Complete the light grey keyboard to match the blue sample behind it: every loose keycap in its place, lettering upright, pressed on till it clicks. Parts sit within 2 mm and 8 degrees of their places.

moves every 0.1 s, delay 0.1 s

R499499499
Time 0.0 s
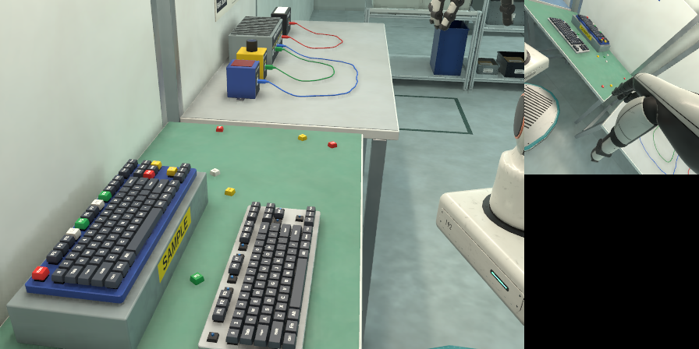C528 R623569565500600500402500482136t521485675i530648677m506649678r482650673l460647646e625499477

R499501499
R499506499e500506500
R499512498e500513500
R499517498e500519499
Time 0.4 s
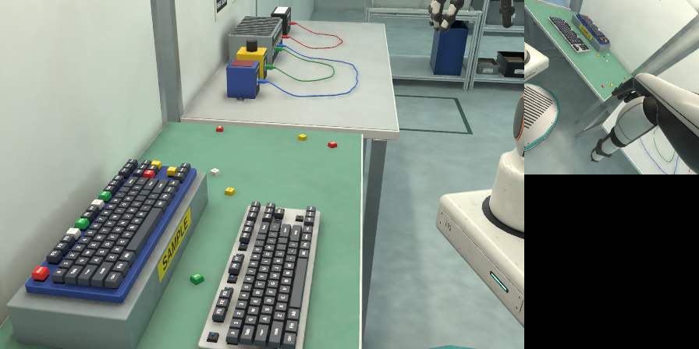C528 R623572565500600500402500482136t521485675i530648677m506649678r482650673l460647646e625501477

R499521499e500521500
R499526499e500521500
R499524499e500520500
R499520499e500520500
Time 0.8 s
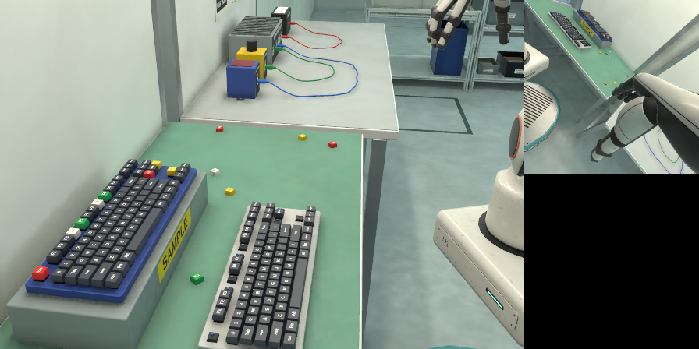C528 R623583565500600500402500482136t521485675i530648677m506649678r482650673l460647646e625511477

R499519499e500520500
R500518499e500520500
R500518499e500520500
R499519499e500520500
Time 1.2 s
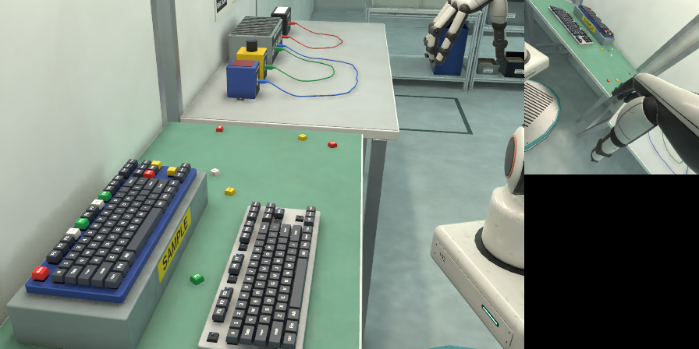C528 R623592565500600500402500482136t521485675i530648677m506649678r482650673l460647646e625519477

R499520499e500520500
R499520499e500520500
R499520499e500520500
R499519499e500520499
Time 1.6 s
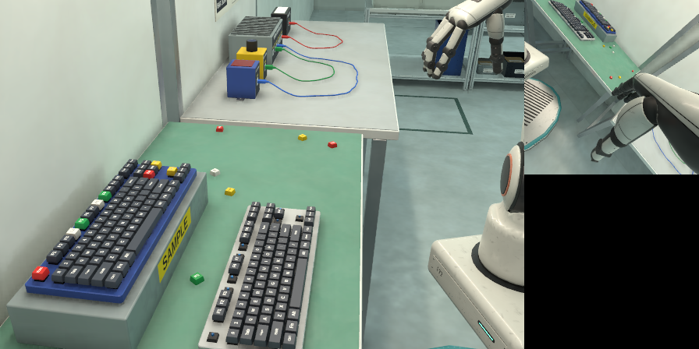C528 R623601565500600500402500482136t521485675i530648677m506649678r482650673l460647646e625528477

R499518499e500520499
R499518499e500520499
R500519499e500520500
R500518499e500520500
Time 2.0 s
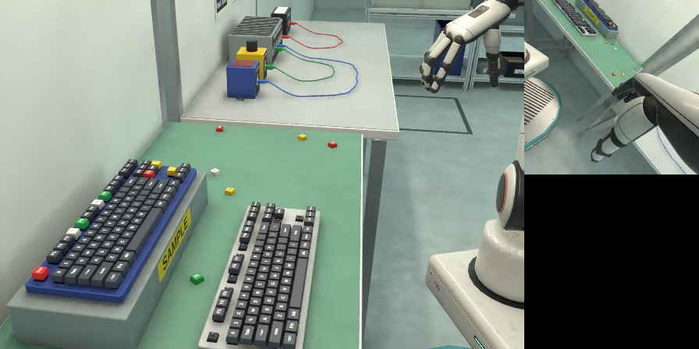C528 R623609565500600500402500482136t521485675i530648677m506649678r482650673l460647646e625537477

R499513499e500520499
R499506499e500513499
hold
hold
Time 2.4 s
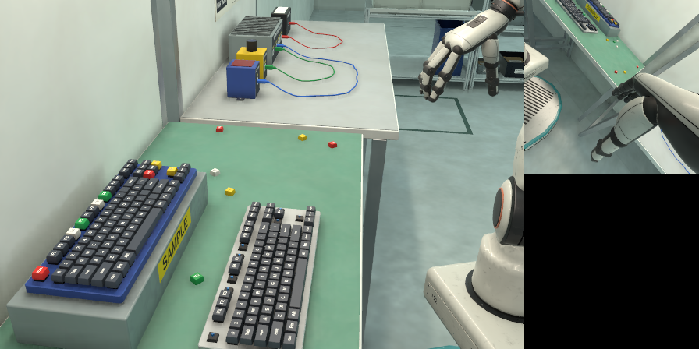C528 R623613565500600500402500482136t521485675i530648677m506649678r482650673l460647646e625542477

hold
hold
hold
Rm500498500
Ri497500500m500479499r500489502l500498501
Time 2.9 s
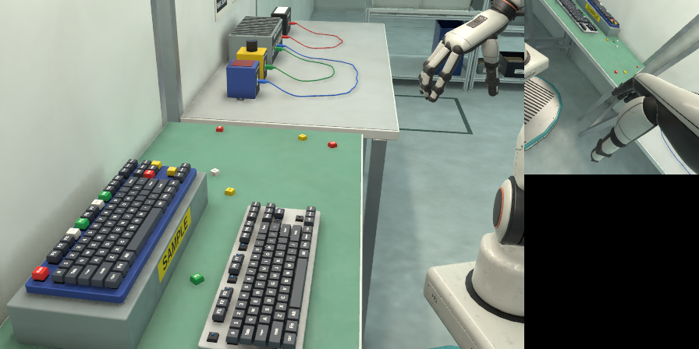C528 R623613565500600500402500482136t521485675i530648677m506649678r482650673l460647646e625542477

Ri494500500m500443482r500447494l502472509
Ri493500499m502425449r502413457l508428497
Rm503444435r504430429l510415458
Rm503477453r502471435l506448433
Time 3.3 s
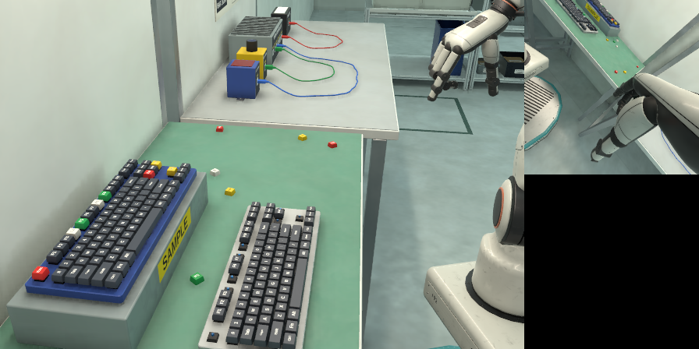C528 R623613565500600500402500482102t521484675i522648676m508567626r484560627l468568637e625542477

Ri499500500r501496469l502486453
Rm500499494l500502479
Rr500500497l501501495
Rl501501496
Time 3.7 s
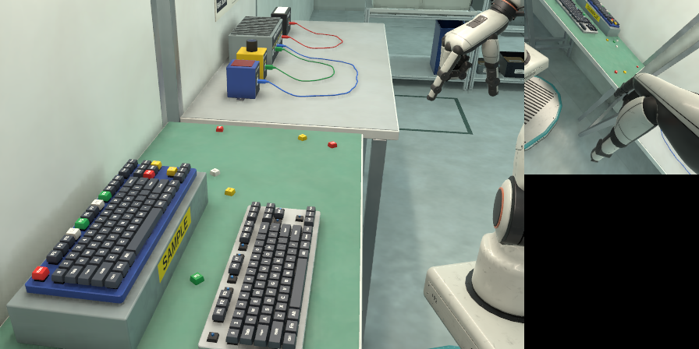C528 R623613565500600500402500482100t521484675i522648676m509562605r485556595l470555587e625542477

Rt500501500i500495501
R498500498t500506502i500487502
R495501498t500511501i500483501
R486502496500499500500t500515501i500486501
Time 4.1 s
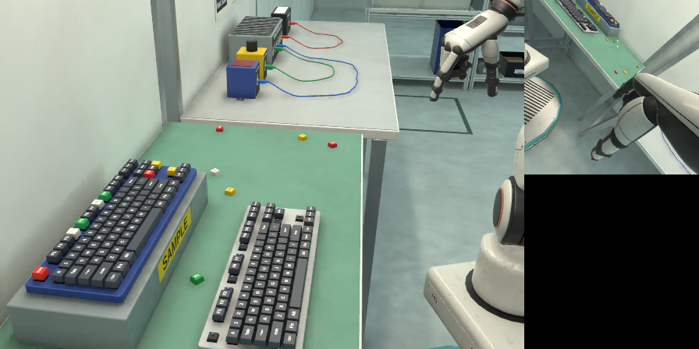C528 R623613565500600500402500482086t522491677i522634678m508562605r486557594l470556585e625542477

R476503494500498500500t500511500i500488500
R464506492500497500500t500510500i500488500
R453508490500497501500t500511500i500489500
R445509488500497502500t500511500i500488494
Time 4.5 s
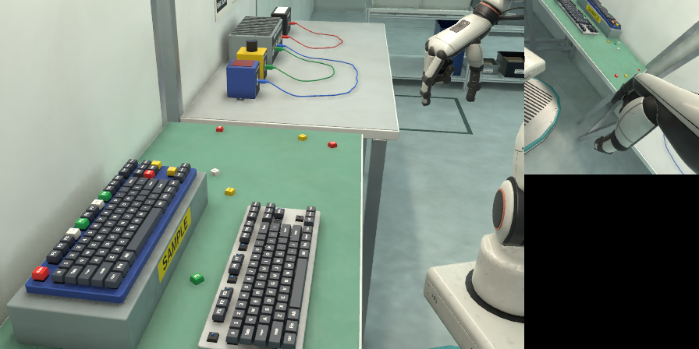C528 R608616562500600499402500478062t522507677i522618678m508562605r486557594l470556585e621541474

R441510487501496502500t500510500i500488487
R441511487501496502500t500510499i502488480
R441511487500496502500t500509495i502490486
R441511488500496503500t500510489i502490493
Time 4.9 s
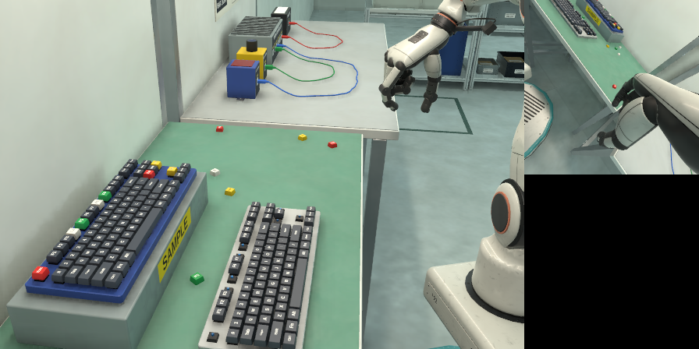C528 R582621558500600499404499472039t522521675i524600658m508562605r486557594l470556585e616540471

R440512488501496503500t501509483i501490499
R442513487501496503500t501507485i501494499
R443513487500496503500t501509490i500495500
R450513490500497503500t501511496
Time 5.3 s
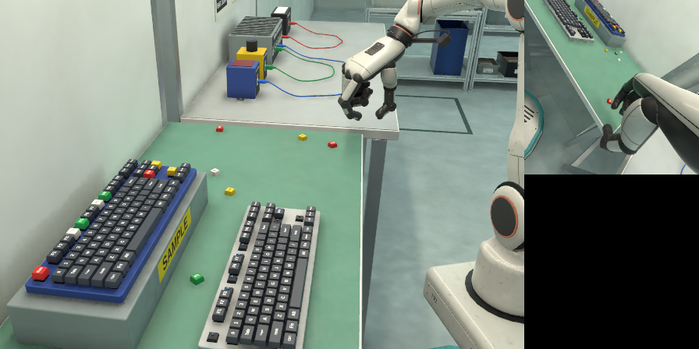C528 R557627553498600498406498466023t523532657i525591657m508562605r486557594l470556585e611541472

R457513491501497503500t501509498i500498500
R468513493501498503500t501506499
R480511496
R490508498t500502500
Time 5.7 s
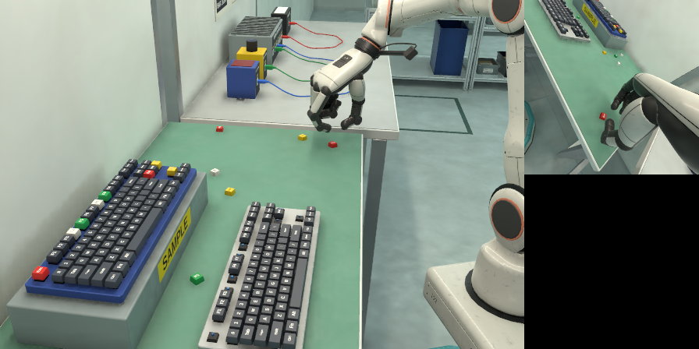C528 R542633551497600498407496463012t524542655i525590657m509562605r486557594l470556585e607542475

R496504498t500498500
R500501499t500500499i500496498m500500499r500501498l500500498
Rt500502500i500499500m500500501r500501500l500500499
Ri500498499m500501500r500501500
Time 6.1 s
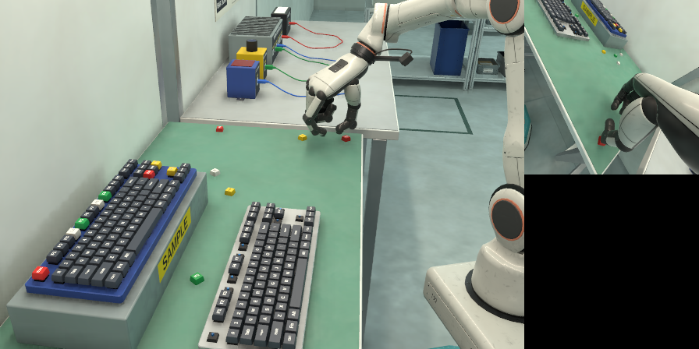C528 R541634550496600499407495463011t524543654i525588656m509561604r486557593l470556584e607542475

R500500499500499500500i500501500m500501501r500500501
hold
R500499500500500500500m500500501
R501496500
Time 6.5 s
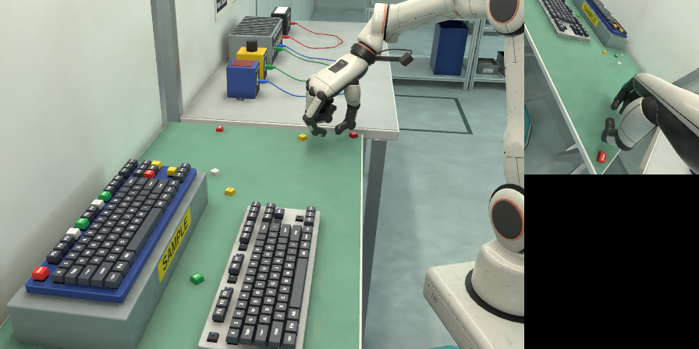C528 R541634550496600498407495463010t524544655i525590656m509562605r486557594l469556584e606542475

R501493500
R506486505
R513480512500501500500
R522484522500502500500
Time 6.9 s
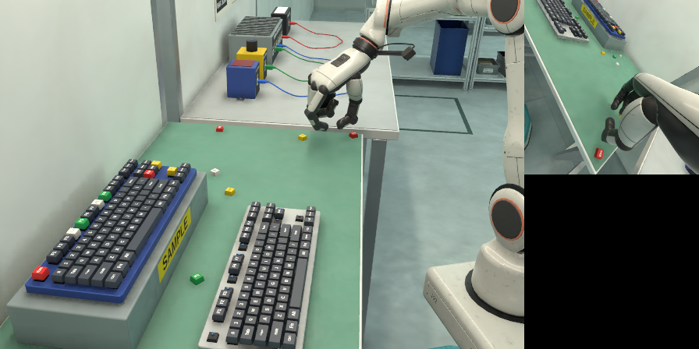C528 R543629553495600499407495463010t524544655i525590656m509562605r486557594l469556584e607542475

R529497529500502500500
R527510526
R518517517
R509516509
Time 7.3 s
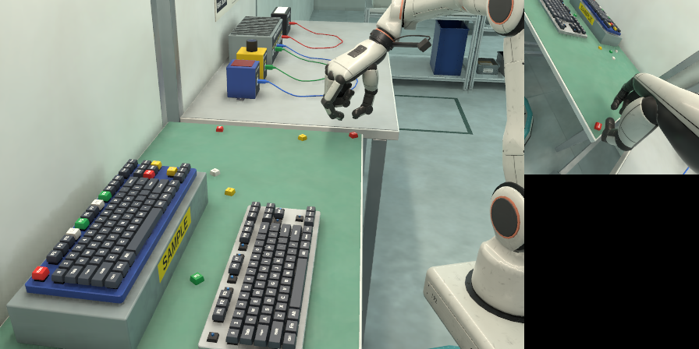C528 R554631563495600498407494465010t524544655i525590656m509562605r486557594l469556584e609544483

R503510503
hold
hold
hold
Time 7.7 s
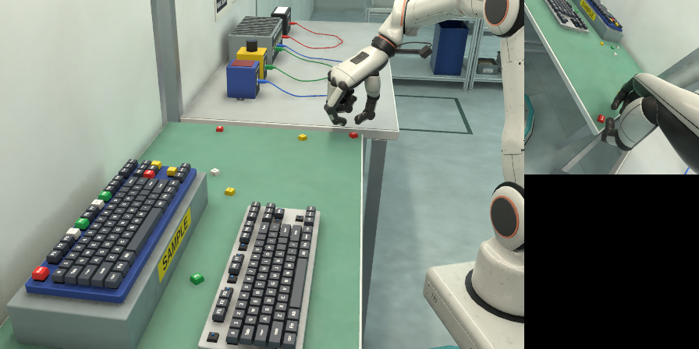C528 R555634564495600498406495465010t524544655i525590656m509562605r486557594l469556584e609545484

R500500499500501500500
hold
R501501498
R503507495
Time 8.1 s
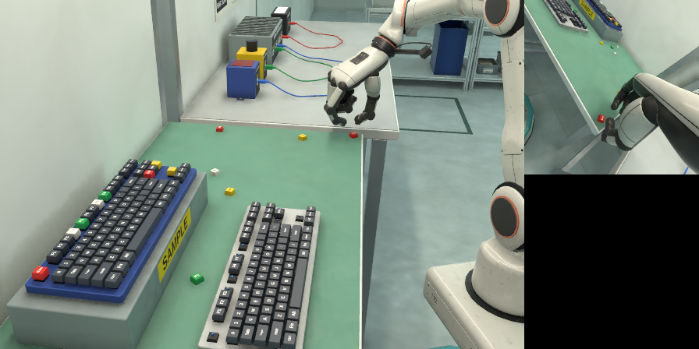C528 R555634564495600498406495466010t524544655i525590656m509562605r486557594l469556584e609545484

R504512493
R503513494
R502511496
R501506498
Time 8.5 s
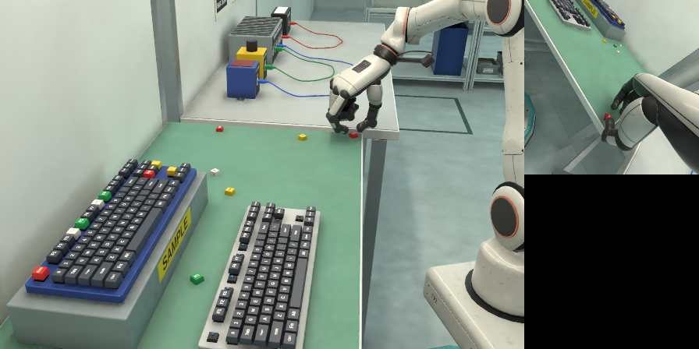C528 R556639562495600498406495466010t524544655i525590656m509562605r486557594l469556584e609545483

R500503499
hold
hold
hold
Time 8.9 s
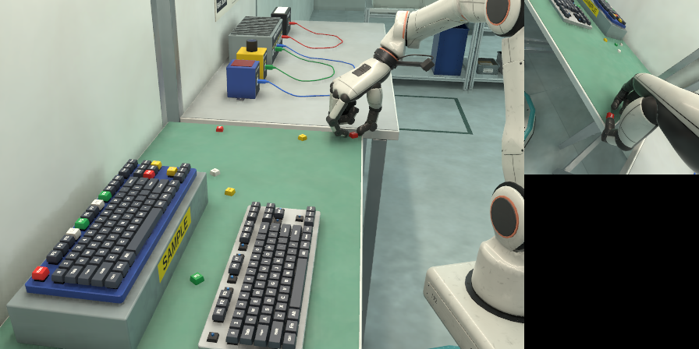C528 R556640562495600498406495466010t524544655i525590656m509562605r486557594l469556584e609545484

hold
hold
R500498498
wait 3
Rt500504500i500497500
Rt500505500i500496500
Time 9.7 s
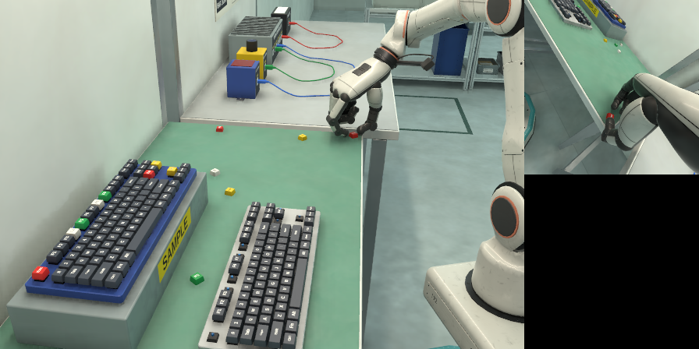C528 R556640562495600498406495466010t524545655i525590656m509562605r486557594l469556584e609544483

Ri500495500
Rt500503500i500495500
Ri501495500
Rt500502500i501495500
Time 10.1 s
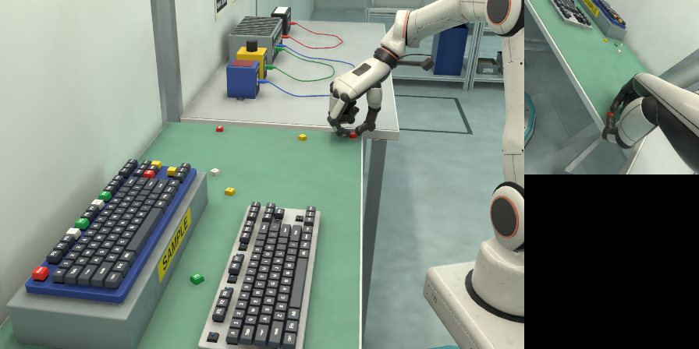C528 R556640562495600498406495466002t524550655i525584657m509562605r486557594l469556584e609545483

Rt500503500i501495500
Rt500499499i500499499
Rt500502498i500497498m500500499r500500499l501500499
Rt501504497i501495497m500499495r500500496l501501496
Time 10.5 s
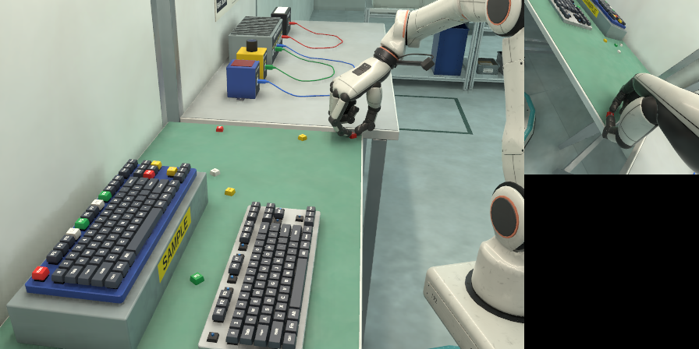C528 R556640562495600498406495466000t524550655i526582657m509562605r486557594l470556584e609545483

R500498499t501506498r500500496
R500496498i501494498m500500495r500500496l501501496
R498491496500501500500m500500495r500500496l501501497
R493484491500504500500t500506497m500500496r500501496l501501497
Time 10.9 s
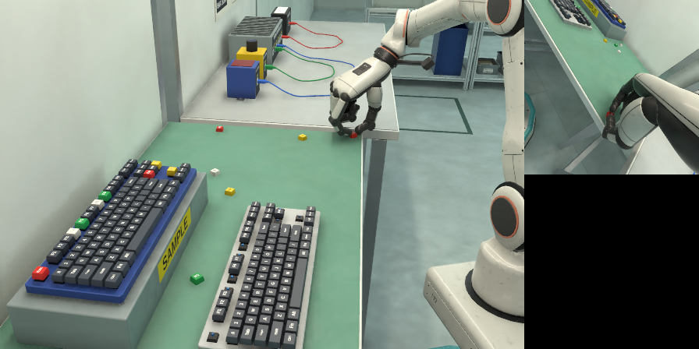C528 R556639562495600498406495466000t525550655i526581657m509561599r486557588l470557579e609544482

R487479483500507500500i501494497m500500496r500501496l500501497
R480477470501511500500m500500496r500501496l500501497
R473479461501515500500m500500496r500501496l500501497
R470482455500517500500m500501496r500501496l500501497
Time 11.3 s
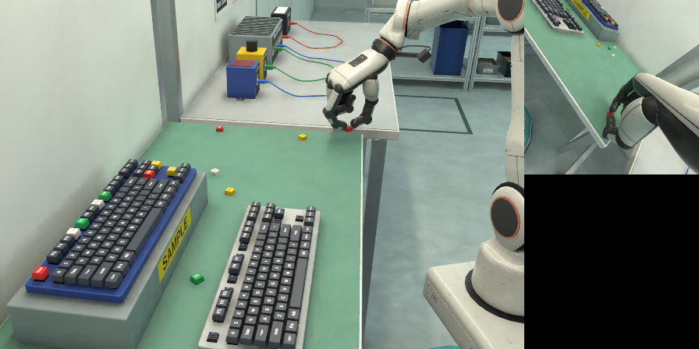C528 R549630552495600499402495479000t524550655i526581657m509561593r486558583l470558575e611539466

R470486453500518501500
R471489451500518501500m500502498r499502498
R471491450500518501500
R473493452501518501500
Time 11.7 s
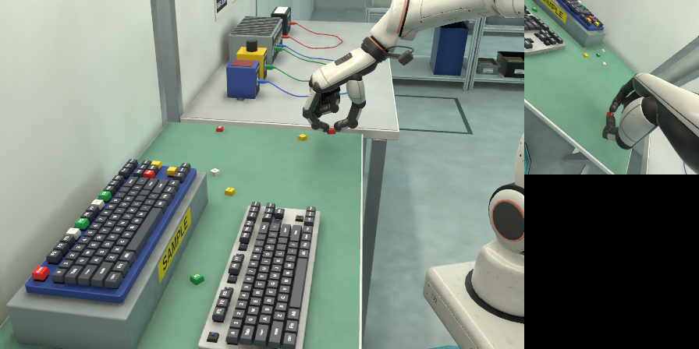C528 R536625533496600500400496506001t524550655i526581657m509563589r486560580l469559573e619537444

R475494454501517501500
R478495458500515502500
R480496462500514502500
R483497465500513501500
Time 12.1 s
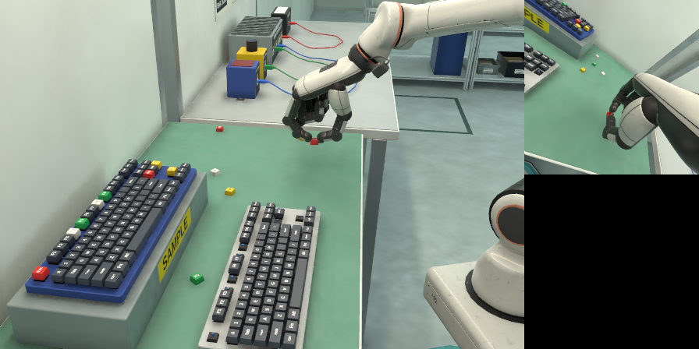C528 R525623514495600502405495530001t524550655i526581657m509563589r486560580l469559573e632540433

R484498467500511500500
R485498469500511501500
R487498474500509501500
R492498484500505501500
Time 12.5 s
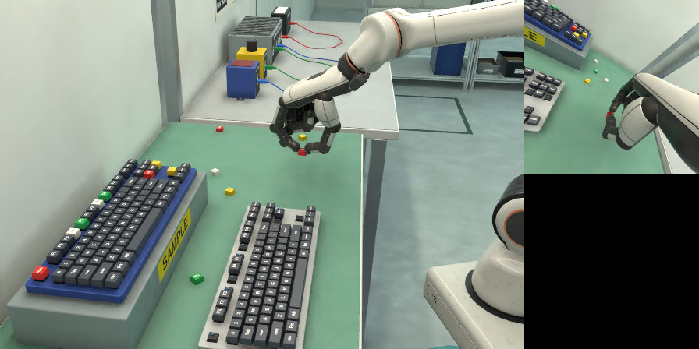C528 R518622500495600503412494547001t524550655i526581657m509563589r486560580l469559573e640541435

hold
hold
hold
hold
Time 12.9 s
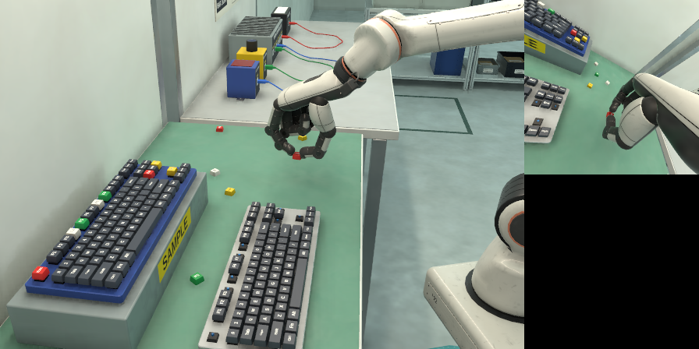C528 R516622498495600504413494549001t524550655i526581657m509563589r486560580l469559573e641541435

hold
hold
R500500501
hold
R500500500
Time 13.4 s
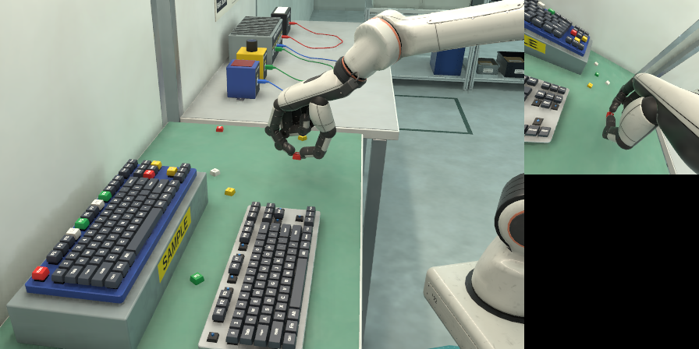C528 R517622498495600503413494549001t524550655i526581657m509563589r486560580l469559573e640541435

hold
hold
R499500499500501500500
R497500497500502500500
R494499493500503500500
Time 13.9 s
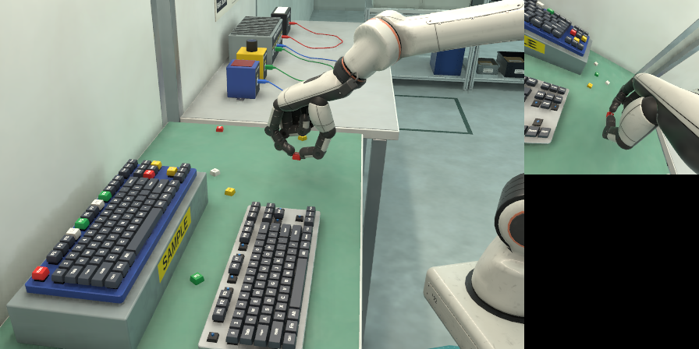C528 R516622497495600503414494550001t524550655i526581657m509563589r486560580l469559573e640541436

R490499488500505500500
R485499481500507500500
R481499475500509500500
R477498468500512500500t501506498r500501499
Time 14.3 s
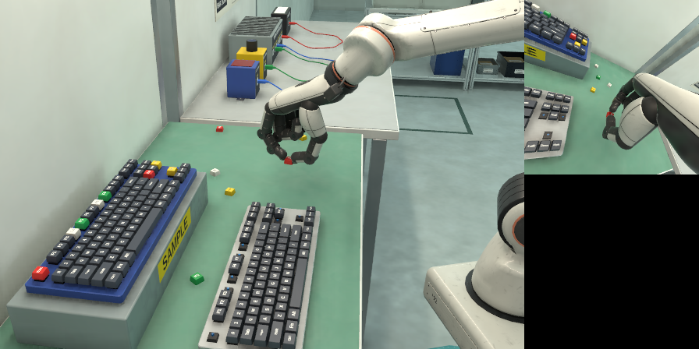C528 R510621490495600504419494559001t524550655i526581657m509563589r486560580l469559573e639540441

R475498463500514500500
R473498457500516500500
R473498453500518500500
R475499451499518500500
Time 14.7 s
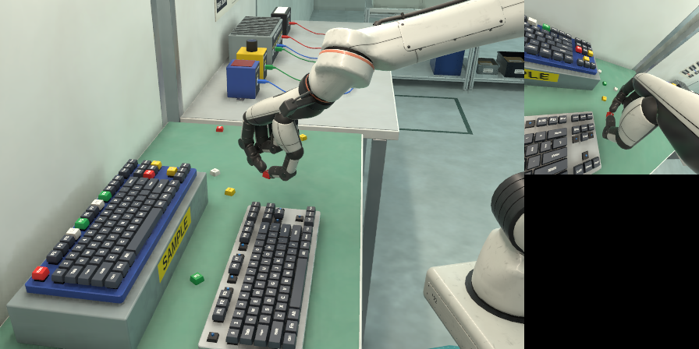C528 R498620471496600505436493577001t525550655i526581657m509563589r486561579l469559573e627538449

R477500449499518500500
R478500446499519499500
R480500446499518499500
R483501447498518499500
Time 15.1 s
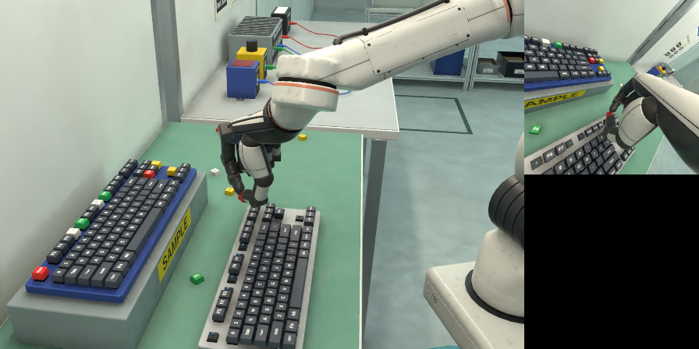C528 R488620449497600507460493591001t525550655i526581657m509563589r486561579l469559573e606538445

R485501445498519499500
R487502445498519499500
R488503444499518499500
R491504445499518499500
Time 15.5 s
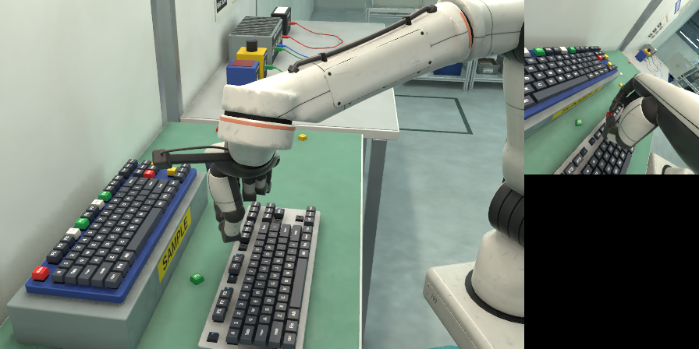C528 R482620424498600507488493599001t525550655i526581657m509563589r486561579l469559573e585544432

R494505446498518499500
R496507447498517499500
R498509448498516498500
R500511456498514499500
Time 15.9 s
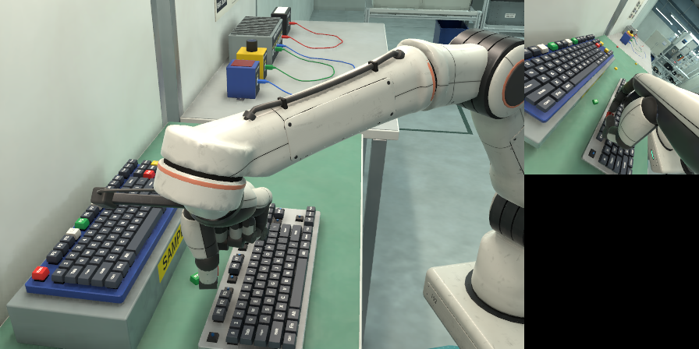C528 R479623400500600508515493599001t525550655i526581657m509563589r486561579l469559573e568558417

R501512465497511499500
R502513476497508499500
R502513485498505499500
R501509495
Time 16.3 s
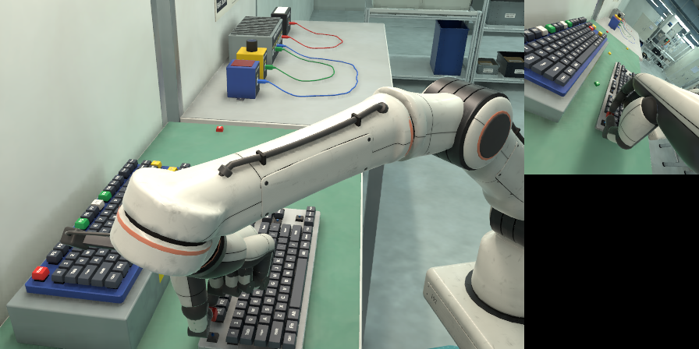C528 R480629388500600507528494596001t525550655i526581657m509563589r486561579l469559573e561568409

R500504500
hold
hold
hold
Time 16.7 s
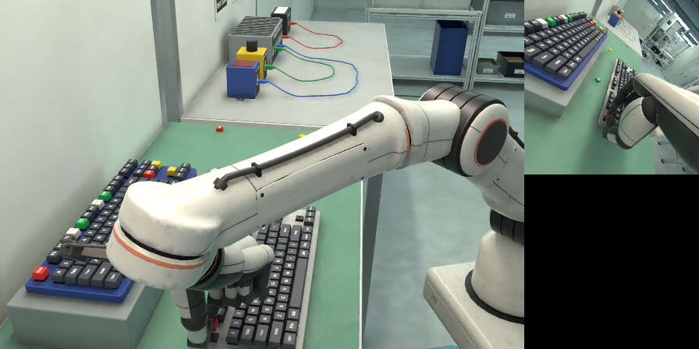C528 R480630388501600506528494596001t525550655i526581657m509563589r486561579l469559573e561569409

hold
hold
R501498502
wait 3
R502504502
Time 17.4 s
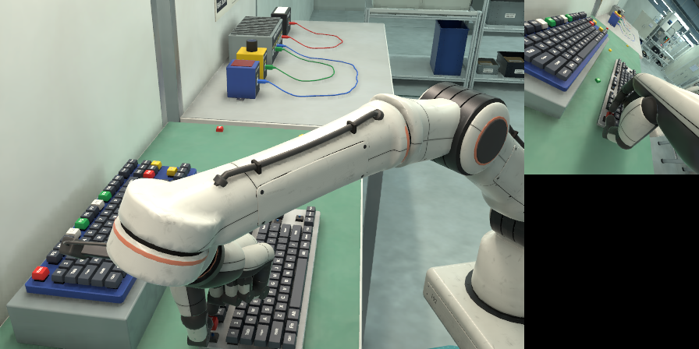C528 R480630388501600505528495596001t525550655i526581657m509563589r486561579l469559573e561568410

R503508502500501500500
R502508501
R501505501
R501502501
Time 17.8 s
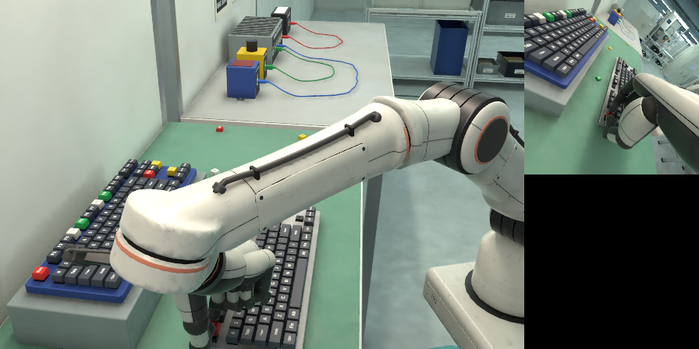C528 R480633388501600506529494596001t525550655i526581657m509563589r486561579l469559573e561568410

hold
R501499501
hold
Rt501505498i500495497
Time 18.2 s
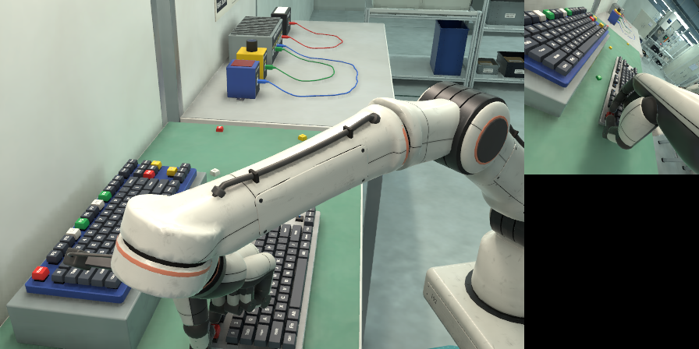C528 R481634388501600505529494596001t525550655i526581657m509563589r486561579l469559573e561568410

Rt500502499i500499499
Rt500499500i500501501
Ri500502501
Rt500498500i500503501
